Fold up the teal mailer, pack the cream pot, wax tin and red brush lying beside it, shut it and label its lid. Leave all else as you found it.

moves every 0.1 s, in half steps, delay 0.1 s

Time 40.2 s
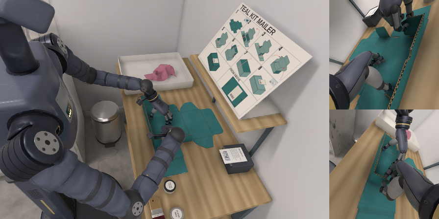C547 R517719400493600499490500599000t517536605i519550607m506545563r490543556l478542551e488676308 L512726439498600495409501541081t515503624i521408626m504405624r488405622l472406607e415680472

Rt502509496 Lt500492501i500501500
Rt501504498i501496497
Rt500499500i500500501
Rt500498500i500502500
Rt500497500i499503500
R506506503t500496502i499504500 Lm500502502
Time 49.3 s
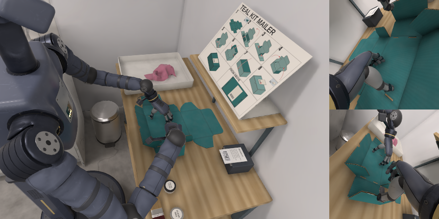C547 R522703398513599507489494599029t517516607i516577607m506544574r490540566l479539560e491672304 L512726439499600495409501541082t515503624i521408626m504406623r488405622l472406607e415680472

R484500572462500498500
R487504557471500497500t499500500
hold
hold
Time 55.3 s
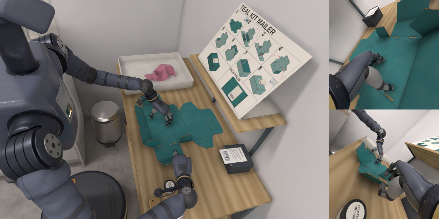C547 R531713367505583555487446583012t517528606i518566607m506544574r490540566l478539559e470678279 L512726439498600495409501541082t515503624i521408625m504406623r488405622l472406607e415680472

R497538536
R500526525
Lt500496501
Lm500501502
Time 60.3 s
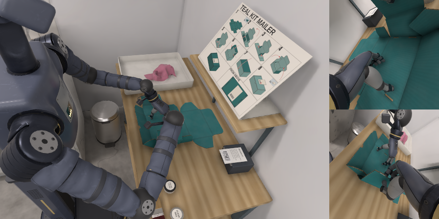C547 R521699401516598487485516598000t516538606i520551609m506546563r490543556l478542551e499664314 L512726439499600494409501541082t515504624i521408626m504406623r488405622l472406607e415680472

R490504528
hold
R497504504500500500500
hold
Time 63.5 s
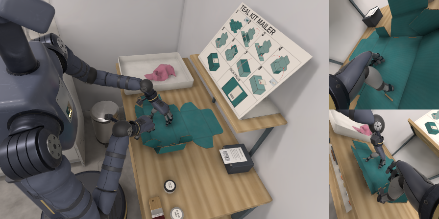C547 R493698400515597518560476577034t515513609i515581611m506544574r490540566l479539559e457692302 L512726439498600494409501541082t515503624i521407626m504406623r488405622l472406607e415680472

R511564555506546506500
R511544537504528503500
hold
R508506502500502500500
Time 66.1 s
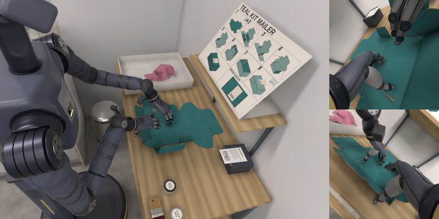C547 R494710411517597518581476554096t515488623i521606624m504606625r488607622l472603603e444696316 L513726440499600494409501541079t515501625i521407626m504406625r488405622l472406607e415680472

hold
L501502502500500500500
hold
hold
hold
L500500500
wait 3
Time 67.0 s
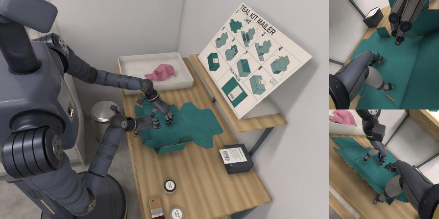C547 R494710411517597518581476554096t515488623i521606624m504606625r488607622l472603603e444696316 L513726440499600494409502541078t515500625i521407626m504407625r488405622l472406607e415680472

R499504498t500501500i500498500m500498500r500499500l500499501
R499524498t500505501i500493501m500494500r500495500l500496502 Li500499500m500499500
R502542499t500506501i500494501 Lt500502500i500498500m500498500r500498500l500497499
R510532502t500507502i500495502m500499501r500495500 Lt500504500i500497500m500497500r500497500l500496498
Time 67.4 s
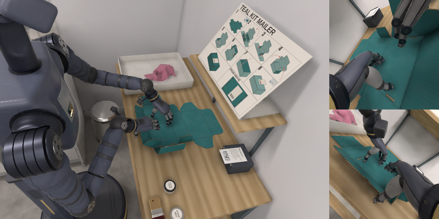C547 R494715411517597518581476554093t515492624i521600625m504601625r488602622l472600605e443697315 L513726440499600494409502541079t515500625i521406626m504406625r488405622l472405607e415680472

R520512503t500502500i500499500m500498500 Li500497500m500497500
R522496504
R521488505498500501500t500499500m500498500
R523482506497500504500i500501500 Lm500499500
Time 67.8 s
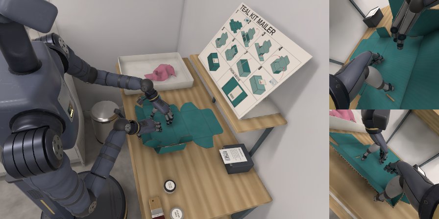C547 R498715411517597518581476554090t515494624i521599625m504599625r488600622l472599605e444696315 L513726440499600494409502541086t515504625i521403626m504403625r487402622l472402605e415680472

R530478509495500507500
R537482510491500512500e558486528
R542488511489500517500t500502500e578478526
R547496511486502521500e574474533
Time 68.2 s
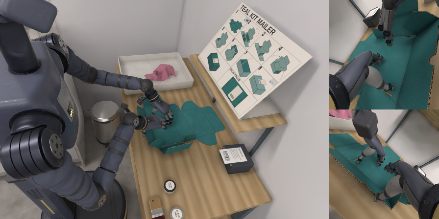C547 R506711413508599511583487555091t515493624i521599625m504599625r488600622l472599605e457693322 L513726440499600494409502541086t515504625i521403626m504403625r487402622l472402605e415680472

R541504512485500524500t499502500e567472532
R515524503487494523500t499500500e554476512
R492544493487488523500t500499500
R486548487487482523500
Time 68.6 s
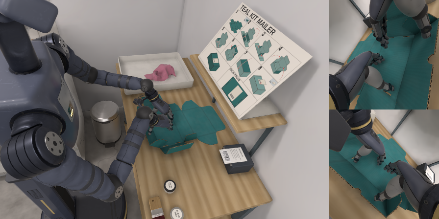C547 R509716414491600501581507558090t515495625i521599625m504599625r488600622l472599605e468689326 L513726440499600494409502541086t515504625i521403626m504403625r487402622l472402605e415680472

R490540490488480520500
R492534493490488515500
R489532497493496508500 L500500500499500503500
R487538498496500505500 L493496499499500507500
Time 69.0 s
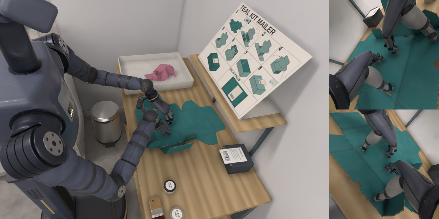C547 R507723412481598492574520565090t515494624i521599625m504599625r488600622l472599605e469688327 L513726440498600494409501541086t515504625i521403626m504402625r487402622l472402605e415680472

R486550494496500505500 L486486503498502505500
R485552492 L480454518494506492500
L476424536490512481500
Rt500502500m502501503 L472414545487518475500
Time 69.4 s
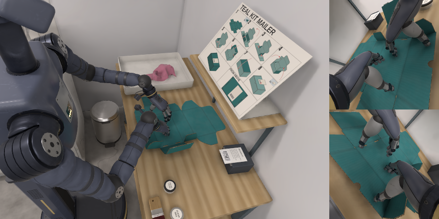C547 R507724413485599495575515565091t515493624i521600625m502599623r487600622l472599605e468688326 L508716442503599491411507545086t515504625i521403626m504402625r488402622l472402605e410676478

Rm503501504 L469418544488524477500
Rm503502504 L470426541489528479500
Rm504502505 L473434535490528481500
Rt501502501 L485462522493518488500
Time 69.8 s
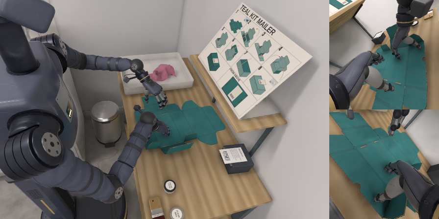C547 R507724413485599495575514565090t515493624i521599625m502598623r488600622l472599605e468689326 L501699450518597481424525560086t515504625i521403626m504402625r488402622l472402605e399667488

R489546492489498517500t501503501 L497488511
R489546492m504503505
Rm505504505
L506504503
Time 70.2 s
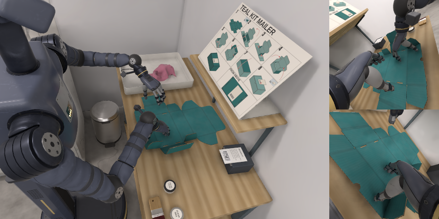C547 R507724413486599495575514565088t515495625i521599625m503597624r488600622l472599605e468688326 L500697451519596480426528562086t515504625i521403626m504402625r488402622l472402605e398666489

Rm505505505
Rt500501500 L507504505
Rm505505504 L510506506
L510508506
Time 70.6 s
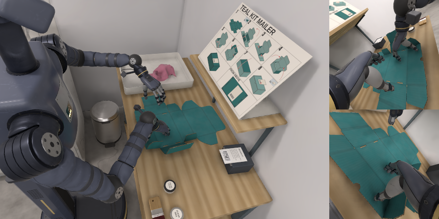C547 R507724413486599495575514565088t515495624i521599625m503597625r488600622l472599605e468688326 L501697451519596480426528562086t515504625i521403626m504402625r488402622l472402605e399666489

Rm506506503
Rt500500501
Rm506507503
hold
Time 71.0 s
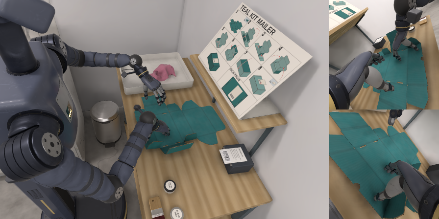C547 R507724412486599495575514564088t515495625i521599625m504597625r488600622l472599605e468688326 L501698451519596480426528562086t515504625i521403626m504402625r488402622l472402605e399666488

R490538494t500496499i500503500m506511502r500503500l500502499 L513512500500494504500t500497500i500501500m500501500r500503500l500502501
R494514497t500495499m506512502 L526526489504486512500t500483501i500508501m500505500
R497490499t499495499 L536536478507480517500t500497500i500502500m500502500l500501501
R499464503493498513500t499496499m505510500 L540538476508478519500t500484500i500509500m500506500l500501501
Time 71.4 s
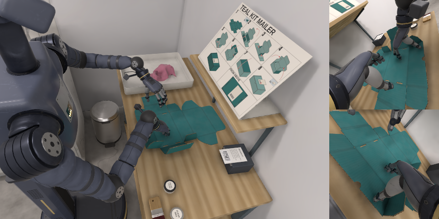C547 R506722412482598492574519564096t515491624i521603625m507605628r488602622l472601604e469688327 L505702449513598484419520555072t515494625i521408626m504406625r488405622l472403606e404669487

R501446502503500501500t500499500m503506499 L536536474508478519500t500507499i500498499m500500501
R497444499513504486500t500501500m496496498 L531534472509478518500m500499500
R494456494517506477500m495493499 L531534472509478518500
R492468493519506472500m495494499 L532536471509478518500
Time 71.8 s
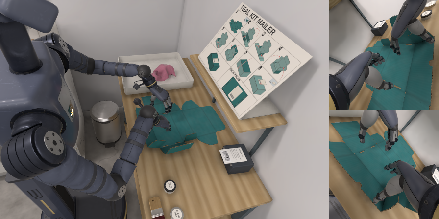C547 R506712412490599499577508563096t515490624i521602625m506605626r488602622l472601604e469688325 L512710444501600491409505542078t515499625i521406625m504406625r488405622l472404607e414674480

R486480491521506471500 L527550479508482514500
R475494488522504473500e461520444 L513576491
R468512487522502473500 L502576499
R471534488522500473500 L497550499
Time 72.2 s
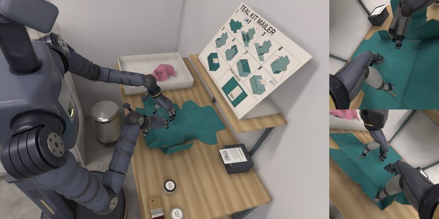C547 R503710410511598515578482560096t515491624i521602625m504603626r488603622l472601604e460692314 L516724441495600493406498534080t515500624i521406625m504405625r488405622l472404607e419678474

R479536491517500477500 L497534499
R490522494 L500542500
L496548502
L493548504501500506500m500496502
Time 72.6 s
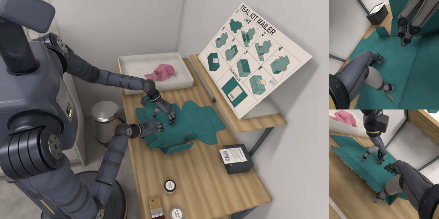C547 R500714409522595523575469558096t515491624i521602625m504603626r488603622l472601604e454694307 L517726440499600494406501534080t515503624i521406625m504409623r488405622l472404607e419679473

hold
R506504506 Lt500496500m500493503
L488546504t500495501m499492504
Lm499491504
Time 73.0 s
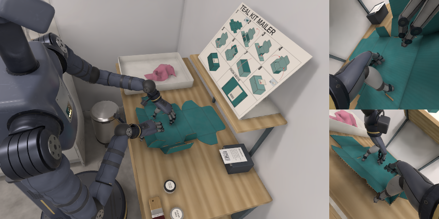C547 R500714409521595523576469558096t515492624i521602625m504603626r488603622l472601604e454694307 L517726440499600495406501534080t515503624i521406625m505410623r488405622l472404607e419679472

R506502503502498499500t500503500i500497500m500497500r500497500 Lt500495501m499490504
R500506500509498491500t500509502i500496501m500498500l500498501 Lt500494501
R494510497516498480500t500502501i500498500m500498500l500501500 Lm499488503
R495508496518500474500t500499500m500499500l500499501
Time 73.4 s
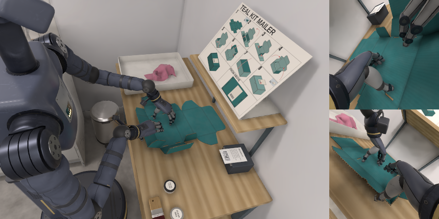C547 R499715409528591529572460556088t515497625i521599626m504600625r488600622l472601604e450695303 L517726440500600494406502534080t515503624i521406625m504410624r488405622l472404607e418679473

R502506499519500476500 Lt500494501m499487503
R511506503512500484500 Lt500494501m499486503
R516504505505500493500
R523494508500500500500 Lt501494501m499485502
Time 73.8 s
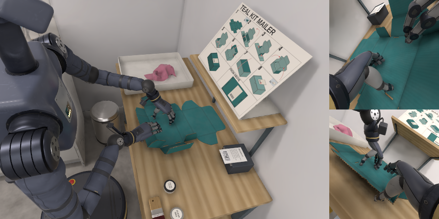C547 R499714408539584537566446552090t515494625i521599626m504600625r488600622l472599605e443695300 L516726440500600494406502534079t515501624i521406625m504409625r488405622l472404607e418679473

R525488509497500504500
R529486512492500511500e546494514 Lm499484501
R533488514487500518500e560490522 Lt501494501
R539490518483500523500t500501500e566488535 Lm499484501
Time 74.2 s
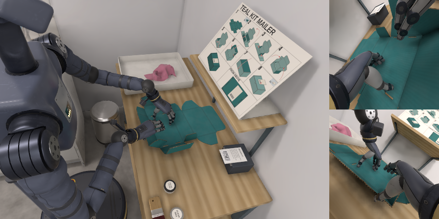C547 R503711410534588533569453554091t515493624i521599626m504600625r488600622l472599605e452694304 L516726441500600494406502534079t515501624i521406625m504408625r488405622l472404607e418679473

R543494520480500527500 Lm499483501
R548496522478500527500
R551500523477500528500t500503501 Lm499483501
R553508522476500531500t500504501
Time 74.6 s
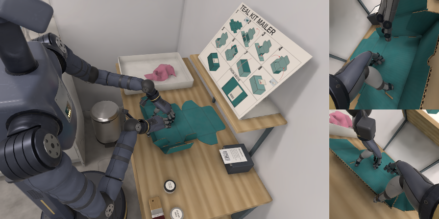C547 R510710413516597518577476560093t515491624i521599626m504600625r488600622l472599605e465690314 L516726441500600495406502534079t515500625i521406625m504408625r488405622l472404607e418679473

R548512522479500529500t500505501 Lm499482500
R535510515487500518500t499506501
Rt499507501
R511506503 Lt501495500m499481500
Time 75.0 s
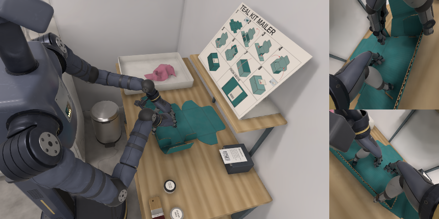C547 R515710415502600508578493562092t515492624i521599626m504600625r488600622l472599605e472687322 L516726441500600494406502534079t515500625i521406625m504408625r488405622l472404607e418679473

Rt499506502
R509508504499500503500
R508516502496498509500t500506501
R507524501491496516500t500506501 Lt501496501
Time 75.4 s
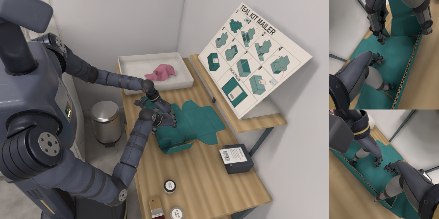C547 R515711415500600507578496562090t515494625i521599626m504600625r488600622l472599605e473686323 L516726441500600495406502534079t515500624i521406625m504407625r488405622l472404607e418679473

R506534499489494517500
R504540500489490517500
R505546497486486517500t499503500
R506548494484482517500t499503500 Lt501497501m498481500
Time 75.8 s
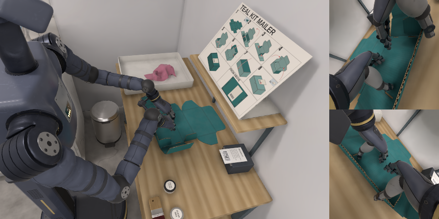C547 R513717414487599497573511567088t516496625i521599626m504600625r488600622l472599605e476684325 L516726441500600495406502534079t515500624i521406625m504407625r488405622l472404607e418679473

R504542495487486514500t499502500
R502540499491494509500
R500548500494500506500
R500552500496500505500t498501501
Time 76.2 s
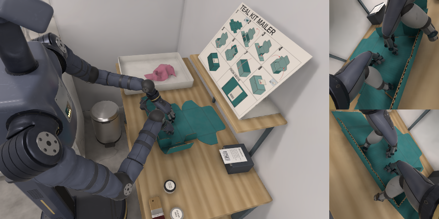C547 R512723413481598490568520571088t516496624i521599626m504599625r488600622l472599605e477683327 L516726441500600495406501534079t515500625i521406625m504406625r488405622l472404607e418679473

R498550496 Lt502497500
R500548496t499503501 Lt502498500m500484500
R500546496 Lt503499500
Rt500502500m502502503 Lm501485500
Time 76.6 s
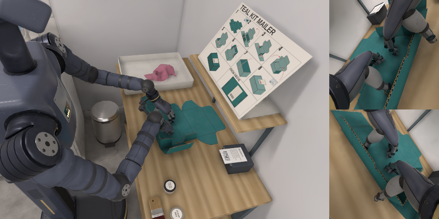C547 R512724413485598492569516571088t514496625i521599626m503598623r488600622l472599605e475684326 L516726441500600495406502534080t514499624i521406625m503403625r488405622l472404607e418679473

L499544503t503502501i500497501m501483500r500497500l500497499
Rm503503504 L499522503t503503501
Rm503504504 L497492504497502506500t503504500i500498500
Rt500501500i501502499m503505504 L492454518494506497500t500503499
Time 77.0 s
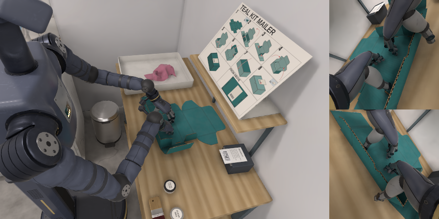C547 R512724413485599493569516571086t514496625i521597626m503596624r488600622l472599605e475685326 L515726441499600495406501534089t517502625i521403626m504394626r487403622l472403606e418679473

Rt501500500i500503499m503508503 L486418537491512482500t498502499m500505500
Rm503510503 L473410542489518476500t498501500m500513501
Rm502512503 L466416539489524476500m500513500
Rt499500500m502513503 L467426536489528476500m500508500e446458543
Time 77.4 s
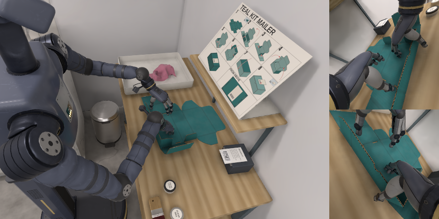C547 R513724414485599492569516571087t516495624i521600625m504594624r488600622l472599605e475685326 L509707448513598487412517545088t515504625i521403625m504399626r488402622l472403606e407671484

Rm503513503 L470438532491528480500
Rm503515502 L484464520493518488500
L498490510m500501500
Rm503516502 L506502503
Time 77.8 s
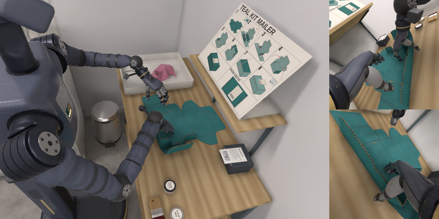C547 R513724413486599492569515571088t515494624i521600625m504595625r488600622l472599605e475684326 L504697451522596481422528555087t515504625i521403625m504402626r488402622l472403606e400666489

hold
hold
Rm503517501 Lt500501500i499499500m500506499r500501500
Lt500503500i498496500m500528492r500518498l501507503
Rm503518500 Lt500506499i496494499m501547471r501547482l503532502
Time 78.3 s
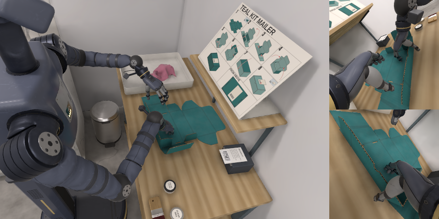C547 R512724413486599493569515571088t515494624i521600625m504595625r488600622l472599605e475685326 L504697451521596481421528555085t515505625i520401625m504407625r488404622l472403606e400666489

Rt498500500 Lt500506498i495494498m502543455r502553457l507556481
Rm503519500 Lt500505499r502534453l506547456
Lr501510469l503521455
Rm503519500 Lm500502493l500502477
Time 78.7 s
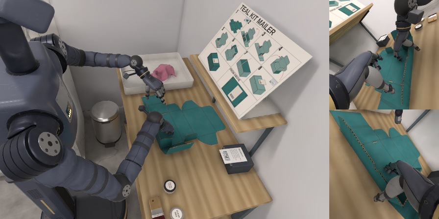C547 R512724413486599493569515571089t515494624i521600625m504596625r488600622l472599605e475685326 L504697451521596481421528555070t515511623i515395624m506456582r489460581l479460587e400666489

Lm500500495l500498492
Rm503520500 Lr501500498l500499497
Rt500502501 Lr501500498l500499497
Lr500500498
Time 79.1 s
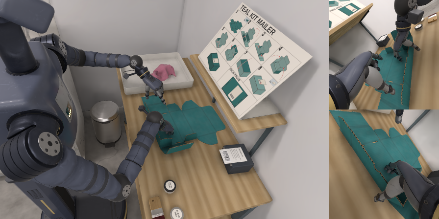C547 R512724413486599492569515571089t514494624i521600625m504596625r488600622l472599605e475685326 L504697451521596481421528555072t515512623i515394624m506457574r490460569l479461561e400666489

Lr500500497
hold
Rm503520499
hold
Rt500502500m503521499
hold
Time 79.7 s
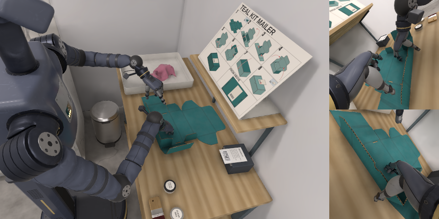C547 R512724413485599493569516571089t515494625i521600625m504597624r488600622l472599605e475685326 L504697451521596481421528555072t515512623i515394624m506457574r490460566l479461560e400666489

hold
Rm503520500
L502508504497504499500t500489502i500512502
L490512503493514495500t500484501i500518498
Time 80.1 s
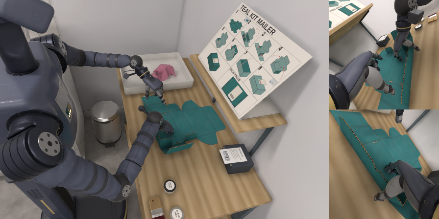C547 R512724413486599492569516571088t515495625i521600625m504597624r488600622l472599605e475685326 L504697451521596481422529555071t515512623i515395624m506457574r490460566l479461560e400666489

Rt500500499 L477518503490524490500t500484497i500516496
L472520503488530486500t500489492i500513486
Rt500499500 L471518502485530485500t501488484i501510485
L473518501485530485500t500491486i500503492
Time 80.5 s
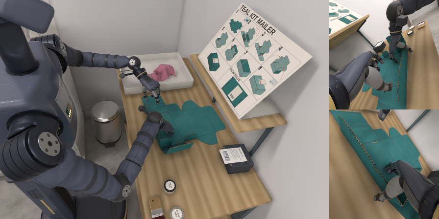C547 R512724413486599492569515571088t515495624i521600625m504597624r488600622l472599605e475685326 L498699450525592470436539566039t516492619i515419615m506457574r490460566l479461560e395667487

L473520501486530487500t500495492i501502496
L475524500486530487500t499498499i500502499
L478534501488528486500t500501501i500500499
L487560505490522490500t500497499i500503500m500500499
